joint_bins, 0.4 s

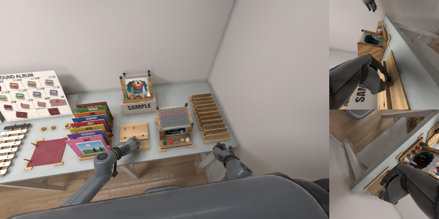R joints -51 26 -18 120 -35 -29 -50, 301 -360 107, 56 -72 -40, 41 66 -63, 15, tips 16 31 123, 25 63 124, 6 62 124, -13 40 66. L joints -14 33 -36 86 -60 13 27, 429 134 24, 64 0 -77, -19 97 -17, 5, tips 17 -32 124, 25 -62 125, 6 -44 75, -13 -40 67. Torso joints 832. Base. Head -8 55. Camera 121 -10 776, 57 -8 -82, -14 -99 0

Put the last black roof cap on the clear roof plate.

128 128 128 128 128 128 128 39 128 128 128 128 128 128 128 128 128 128 128 128 129 135 124 135 127 124 135 0 129 124 127 128 131 127 128 128 127 128 128 126 128 128 128 128 128 128
